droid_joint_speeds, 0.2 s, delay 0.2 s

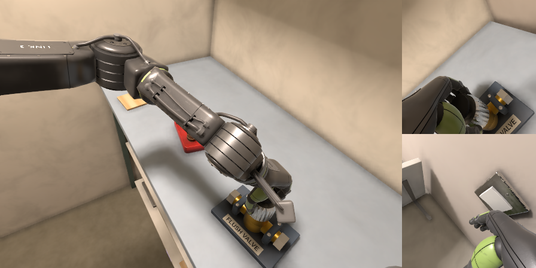R joints 29 7 -4 123 -13 -59 91, 589 -228 1211, 90 42 -7, 43 -87 25, 96, tips 15 -12 123, 21 106 124, 4 106 125, -13 107 122, -28 104 102. L joints 79 12 -92 86 44 -77 80, 552 -24 923, -1 0 -100, -100 -1 1, 52, tips 15 -15 124, 21 -82 126, 4 -82 125, -13 -77 122, -27 -80 109. Torso joints 447. Camera 290 -188 1359, 37 64 -67, 89 -46 6

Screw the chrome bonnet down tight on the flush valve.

[0.00, 0.00, 0.00, 0.00, 0.00, 0.00, 0.00, 0.00, 0.000, 0.000, 0.000, 0.000, 0.000, 0.000, 0.000, 0.000, 0.000, 0.000, 0.000, 0.000, 0.000, 0.000, 0.000, 0.01, 0.22, 0.02, -0.04, 0.46, 0.69, -1.23, 0.63, 0.001, -0.013, -0.006, 0.000, 0.016, -0.001, 0.003, 0.020, -0.002, 0.000, 0.011, 0.000, 0.000, 0.020, 0.000, -0.001]
